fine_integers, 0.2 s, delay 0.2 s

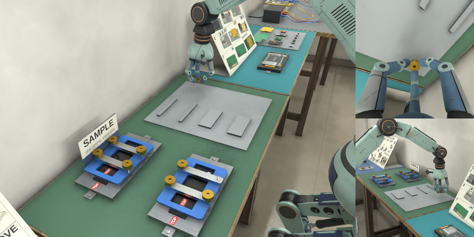R 557 -120 58, 9 0 -100, 100 1 9, 21, tips 0 -19 145, 16 9 145, -16 9 145. Base. Camera 137 805 554, 40 -73 -56, -88 -47 -2
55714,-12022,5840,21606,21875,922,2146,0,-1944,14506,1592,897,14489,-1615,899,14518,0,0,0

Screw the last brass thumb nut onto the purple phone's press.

50967,-3925,8044,12822,25887,1674,647,0,-1029,14077,301,264,13868,-374,127,13890,-10,-10,0
